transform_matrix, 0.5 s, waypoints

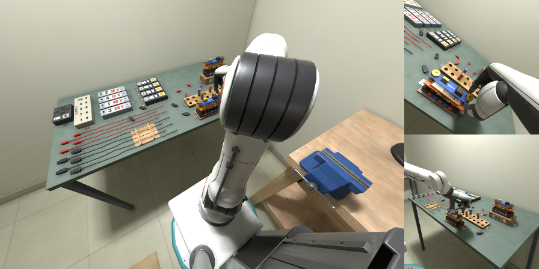R 489 -317 117, 8 0 -100, 100 1 8, 20, tips 21 37 177, 22 96 178, 9 62 105, -14 57 94, -31 55 85. Base. Camera 3 116 589, 50 -32 -80, -54 -84 0
matrix: -0.010 0.997 0.075 0.489 1.000 0.010 -0.004 -0.317 -0.005 0.075 -0.997 0.117; gripper: 0.020; thumb: 0.021 0.037 0.177; index: 0.022 0.096 0.178; middle: 0.009 0.062 0.105; ring: -0.014 0.057 0.094; little: -0.031 0.055 0.085
base: 0.000 0.000 0.000

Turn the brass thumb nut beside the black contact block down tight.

gripper: 0.008; thumb: 0.021 0.046 0.177; index: 0.022 0.087 0.178; ring: -0.014 0.057 0.093; little: -0.030 0.055 0.084
